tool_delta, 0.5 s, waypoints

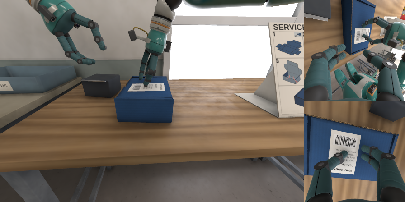R -22 105 394, -29 96 5, -18 -11 98, 33, tips 0 -25 145, 12 25 147, -12 25 146. L -168 21 365, 66 75 -3, 75 -66 -4, 43, tips 0 31 146, 12 -29 147, -12 -29 147. Base. Head -1 26. Camera 200, 0 44 90, 100 0 0

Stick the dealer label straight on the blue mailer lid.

R495499505500499500502t500499500i500500500m500501501 L500499501500500500501t500500500i500500500m500500500 B500500500
